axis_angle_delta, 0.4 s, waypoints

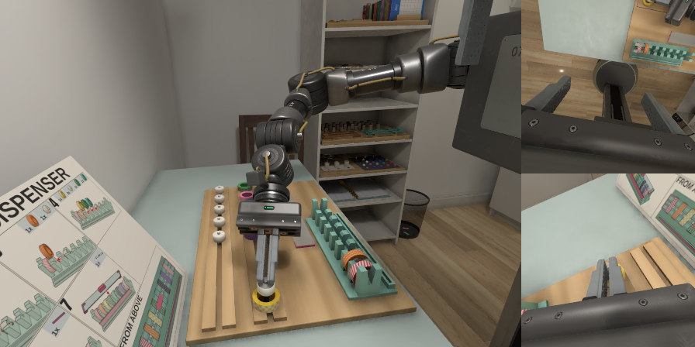R 589 69 74, 15 81 -57, 98 -19 0, 6. L 365 175 391, 0 0 -100, 0 -100 0, 110. Camera 607 422 389, -4 -93 -37, -100 6 -4

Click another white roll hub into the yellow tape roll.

right position: 0.0 0.0 -2.0; rotation: 0.74 0.66 -0.13 0.2; gripper: 0.0
left position: 0.1 0.0 0.1; rotation: 0.20 0.01 -0.98 0.2
